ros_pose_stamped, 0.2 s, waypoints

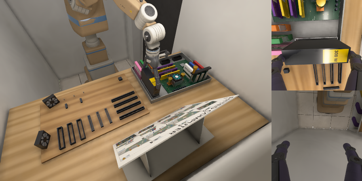R 404 -243 380, 0 0 -100, 0 100 0, 126, tips 0 -74 146, 0 74 147. L -163 742 114, 0 0 -100, 6 100 0, 126, tips 0 80 143, 0 -81 141. Base. Camera 117 1165 602, -26 -59 -76, -90 44 -3
right_pose: {position: {x: 0.4038, y: -0.2426, z: 0.3797}, orientation: {x: 0.000, y: -1.000, z: 0.000, w: 0.001}}
right_gripper: {position: 0.1261}
right_thumb: {thumb_x: 0.0000, thumb_y: -0.0744, thumb_z: 0.1461}
right_index: {index_x: 0.0000, index_y: 0.0737, index_z: 0.1467}
left_pose: {position: {x: -0.1630, y: 0.7424, z: 0.1143}, orientation: {x: -0.031, y: -1.000, z: 0.000, w: 0.000}}
left_gripper: {position: 0.1261}
left_thumb: {thumb_x: 0.0000, thumb_y: 0.0800, thumb_z: 0.1425}
left_index: {index_x: 0.0000, index_y: -0.0812, index_z: 0.1415}
base: {forward: 0.0000, left: 0.0000, turn_left: 0.000}

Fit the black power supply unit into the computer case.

right_pose: {position: {x: 0.4040, y: -0.2427, z: 0.3803}, orientation: {x: 0.000, y: -1.000, z: 0.000, w: 0.001}}
left_pose: {position: {x: -0.1637, y: 0.7427, z: 0.1170}, orientation: {x: -0.039, y: -0.999, z: -0.002, w: 0.001}}
left_thumb: {thumb_x: 0.0000, thumb_y: 0.0380, thumb_z: 0.1511}
left_index: {index_x: 0.0000, index_y: -0.0179, index_z: 0.1467}
base: {forward: 0.0002, left: -0.0005, turn_left: 0.000}
